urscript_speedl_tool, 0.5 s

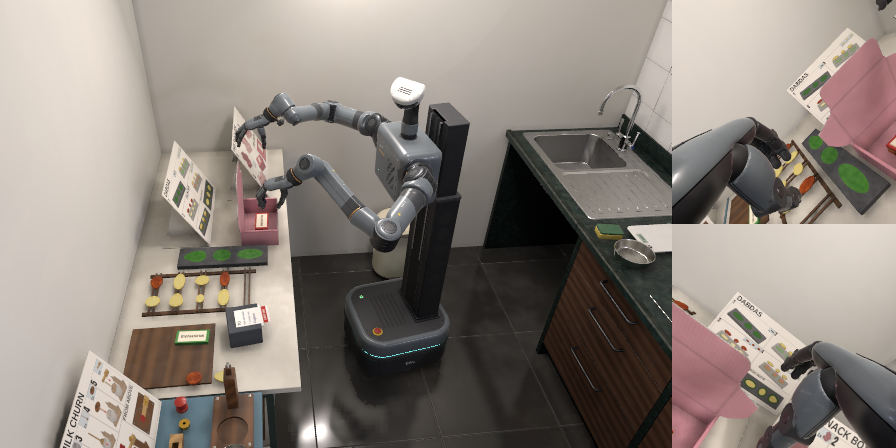R -321 1151 2016, -17 99 -2, -98 -17 -9, 87, tips 16 -5 124, 28 99 125, 6 99 125, -17 99 121. L -203 1166 1621, -20 98 -6, 98 19 -6, 35, tips 16 -21 124, 26 -73 124, 6 -73 124, -15 -74 121. Base. Camera 1475, 2 61 79, 100 -3 0

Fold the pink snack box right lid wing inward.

speedl(in_tool([-0.001, 0.026, 0.115, -0.01, -0.02, 0.00]), a=5) # right
rq_move(23) # right
set_thumb([0.000, 0.000, 0.000]) # right
set_index([0.000, 0.000, 0.000]) # right
set_middle([0.000, 0.000, 0.000]) # right
set_ring([0.000, 0.000, 0.000]) # right
speedl(in_tool([0.107, -0.081, 0.001, -0.06, 0.10, -0.09]), a=5) # left
rq_move(161) # left
set_thumb([0.000, 0.000, 0.000]) # left
set_index([0.000, 0.000, 0.000]) # left
set_middle([0.000, 0.000, 0.000]) # left
set_ring([0.000, 0.000, 0.000]) # left
set_base([0.000, 0.000, 0.000])
